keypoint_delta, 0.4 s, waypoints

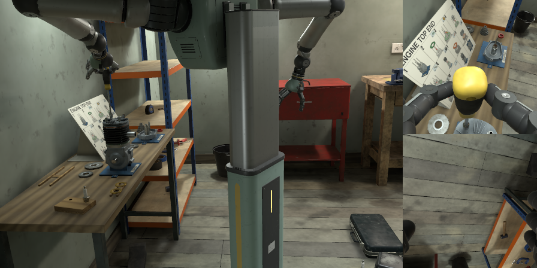R 419 394 1838, -23 96 13, -96 -21 -18, 117, tips 0 -68 145, 23 67 147, 0 67 147, -23 67 147. L -420 151 1622, -11 54 84, 99 3 12, 26, tips 0 22 144, 23 -78 145, 0 -22 146, -23 -78 145. Base. Camera 596, -1 27 96, 100 5 0

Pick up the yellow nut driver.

R500500500505501501496499499t500499500i500499500m500500500r500499500 L496503500494499498524500504t500476490i500500500m500540478r500500500 B500500500
